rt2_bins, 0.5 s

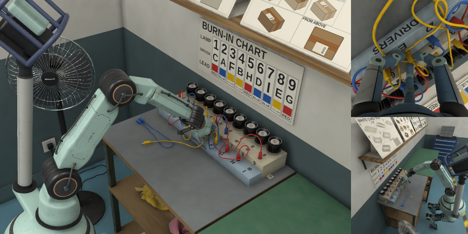R 625 -8 67, 57 31 -76, 61 45 65, 21, tips 0 -19 146, 16 10 147, -16 10 147. Base. Camera -354 -1086 1161, 49 65 -57, 80 -60 0

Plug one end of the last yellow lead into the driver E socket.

0 116 131 149 127 161 109 217 128 132 127 128 128 128 128 128 128 128 128 128
